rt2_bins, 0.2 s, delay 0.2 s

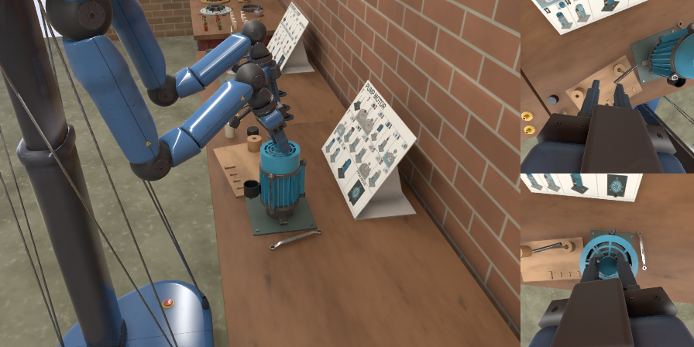R 491 5 244, 37 10 -92, 27 -96 1, 35. L 507 239 262, 23 -13 -96, -51 -86 0, 29. Base. Camera 284 -1138 906, 11 83 -55, 99 -14 -2

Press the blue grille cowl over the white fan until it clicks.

0 128 128 128 128 128 128 120 128 128 128 128 128 128 176 128 128 128
